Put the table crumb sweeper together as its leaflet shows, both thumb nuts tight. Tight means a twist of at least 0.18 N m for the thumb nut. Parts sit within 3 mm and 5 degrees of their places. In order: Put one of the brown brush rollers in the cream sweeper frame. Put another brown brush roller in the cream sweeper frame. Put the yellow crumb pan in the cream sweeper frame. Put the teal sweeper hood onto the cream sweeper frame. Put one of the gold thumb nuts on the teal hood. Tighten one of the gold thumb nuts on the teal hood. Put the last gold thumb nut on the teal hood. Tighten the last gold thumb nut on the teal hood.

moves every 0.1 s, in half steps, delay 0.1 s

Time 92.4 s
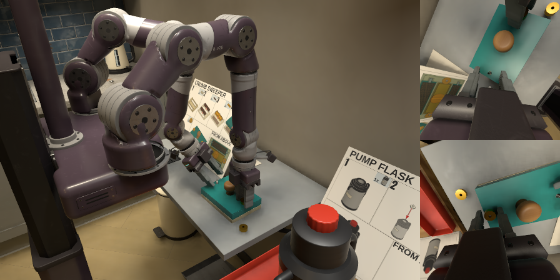C527 R519659443499600499462500592029e513532438 L498655472553585497444533424045e473538474

R497498500501618499500
R497498500500620500500
R497498500501620501500
R499498501501618501500
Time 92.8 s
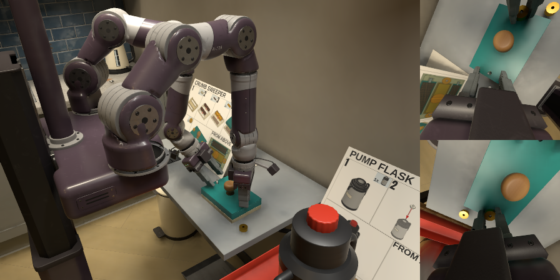C527 R519659442499600499545501589024e512532438 L498655472553585498444533424045e473538474

R497498503500618500500
R496498501500618500500
R496498501501618499500
R496500501501618499500
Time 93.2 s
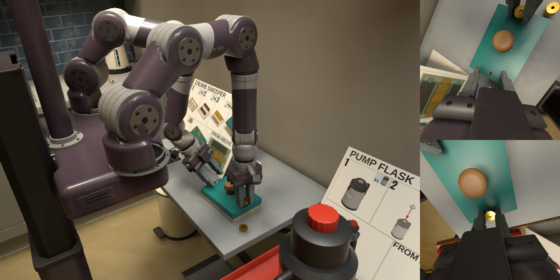C527 R519659443499600499594501534024e513532438 L498655472553585498444533424045e473538474

R496498501500618500500
R496498501501618501500
R496498501501616499500
R496500498501612499500
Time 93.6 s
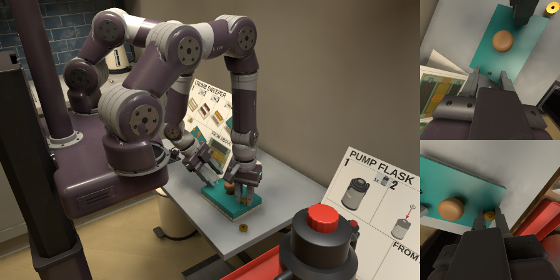C527 R519659443499600499587500451024e512532438 L498655472553585498444533424045e473538474

R496498498500586500500
R496498498500558500500
R496498498500542500500
R496498498500538500500
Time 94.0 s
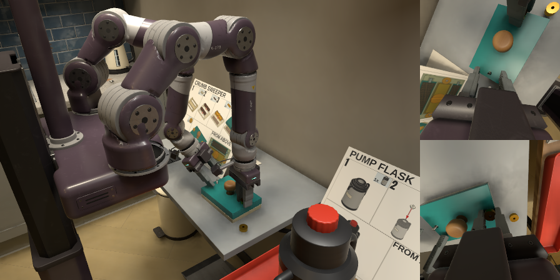C527 R519659443499600499543500410024e511532437 L498655472553585497444533424045e473538474

R496498498500538500500
R497498500500544500500
R497498500500570500500
R499498501500600500500
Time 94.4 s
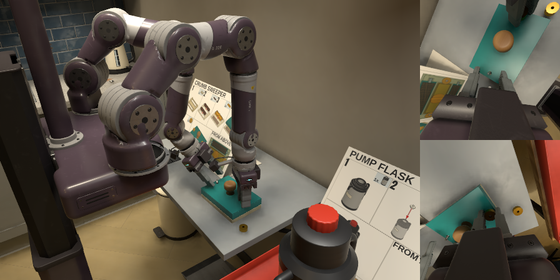C527 R519659442499600500507500400024e512532438 L498655472553585497444533424045e473538474

R499498501500614500500
R500498503500618500500
R499498501500618500500
R499498501500614500500
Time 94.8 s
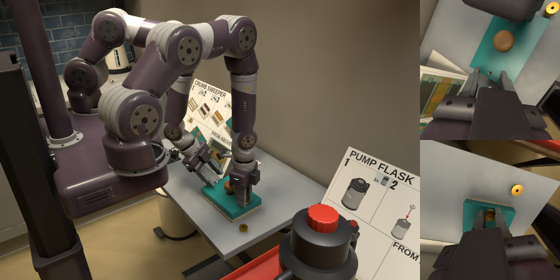C527 R519659443500600499430499429024e513532438 L498655472553585498444533424045e473538474

R497498500500590500500
R497498500500566500500
R497498500500542500500
R497498500500526500500
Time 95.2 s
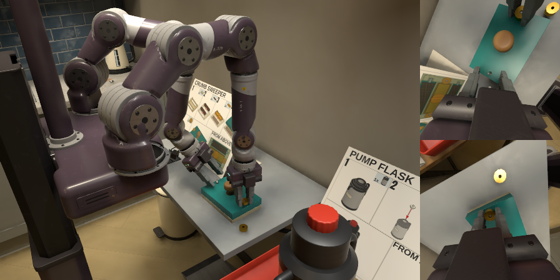C527 R519659443500600499404499474024e513532438 L498655472553585497444533424045e473538474

R497498500500518500500
R497498500500518500500
R497498500500518500500
R497498500500518500500
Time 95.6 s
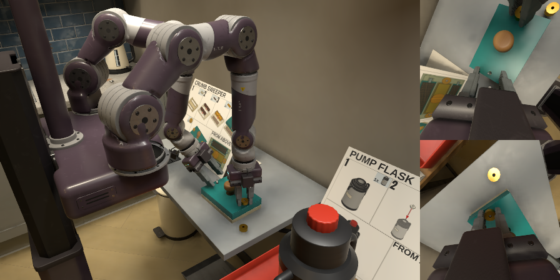C527 R519659443500600499401499487024e513532438 L498655472553585497444533424045e473538474

R497498500500496500500 L497498500500500500500
hold
hold
hold
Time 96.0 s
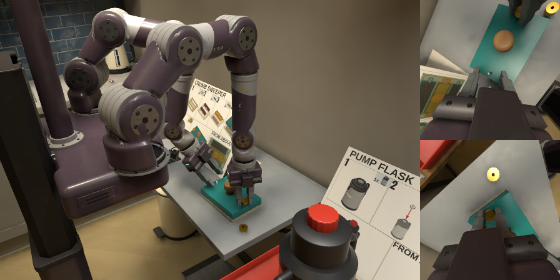C527 R519659443499600499401499486024e512532438 L498655472553585497444533424046e473538474

hold
L500502500
R499498499500502500500 L500506500
R499498499500512500500
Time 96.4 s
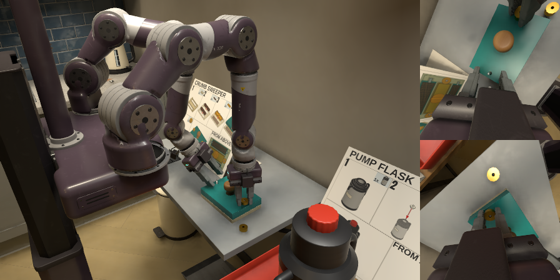C527 R519659443499600499401499486024e513532438 L498655472553585497444533424045e473538474

R499498499500526500500
R499498499500532500500
R497498500500530500500
R499498501500520500500
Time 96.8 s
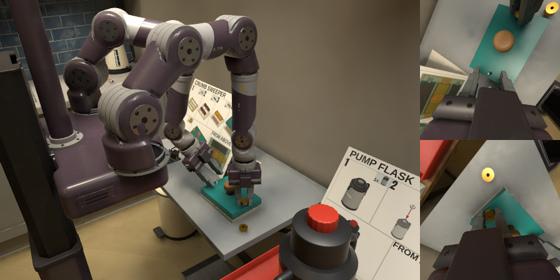C527 R519659442499600499400499504024e513532438 L498655472553585497444532424045e473538474

hold
hold
R499498501500502500520
hold
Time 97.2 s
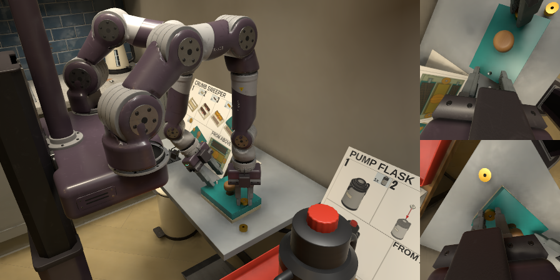C527 R519659443499600499400499508039e513532439 L498655472553585497444532424045e473538474

hold
R499500499
hold
R499498499
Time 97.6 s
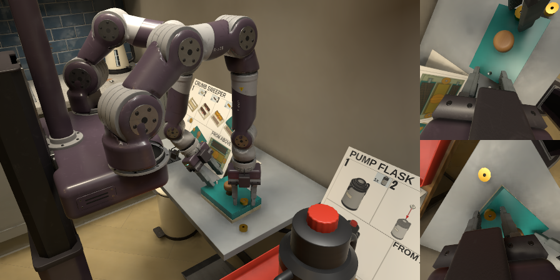C527 R519659443499600499400499508044e513532439 L498655472553585497444532424045e473538474

hold
hold
hold
hold
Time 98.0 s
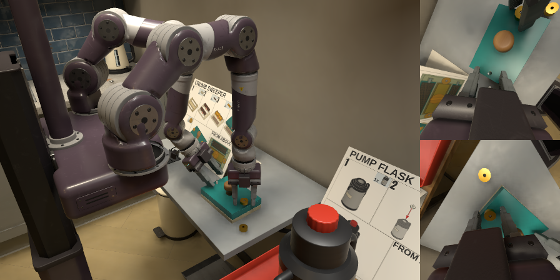C527 R519659442499600499400499508044e513532438 L498655472553585497444532424045e473538474

hold
R499494499
R502474496
R509456489
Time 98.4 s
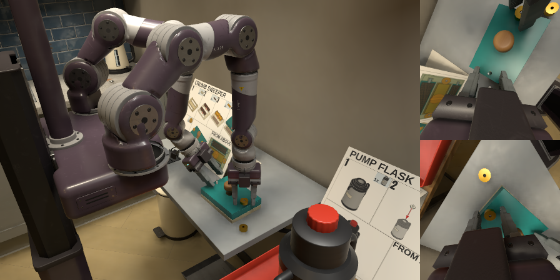C527 R519657442499600499400499508044e513530438 L498655472553585497444532424045e473538474

R527458473500496500500
R543472455500492500500
R549482450500492500500
R543490452500492500500
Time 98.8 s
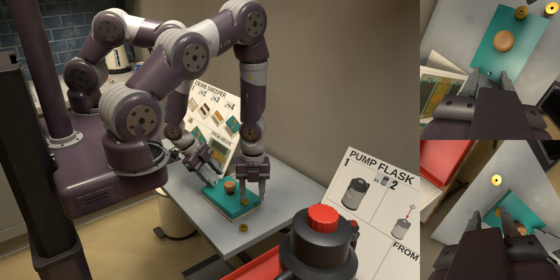C527 R526651436499600500400499505044e517524433 L498655472553585497444532424045e473538474

R536496459499492499500
R534498463496494498500
R534496466497494500500e515502469
R541496462497494500500
